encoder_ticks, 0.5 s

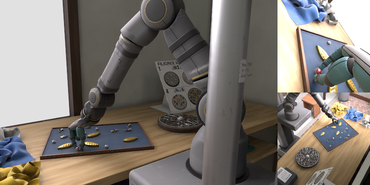R joints -34 26 -8 120 19 -4 -12, 471 202 21, 2 0 -100, 94 34 2, 7, tips 13 25 105, 13 51 105, 5 37 62. Torso joints 505. Base. Camera -282 471 373, 80 -56 -21, -57 -82 0
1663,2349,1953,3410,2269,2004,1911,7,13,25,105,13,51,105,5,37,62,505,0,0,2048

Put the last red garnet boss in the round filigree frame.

1614,2290,1888,3421,2275,2059,1907,0,13,31,104,13,47,105,5,36,60,505,0,0,2048
